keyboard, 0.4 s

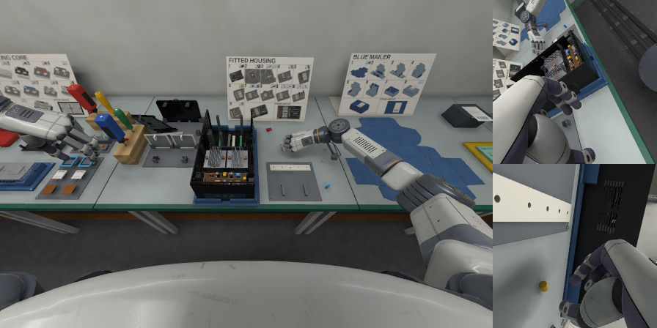R 179 569 520, -45 62 64, -82 0 -57, 12, tips 15 27 125, 15 66 125, 6 44 75, -10 40 66, -22 39 59. L -429 336 267, 0 100 0, -100 0 -9, 54, tips 15 -12 124, 24 -81 126, 6 -82 126, -10 -40 66, -21 -39 59. Base. Head 0 54. Camera 614, 0 81 58, 100 0 0

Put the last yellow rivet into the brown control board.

R> f13 w1 e3 j1 L> x1
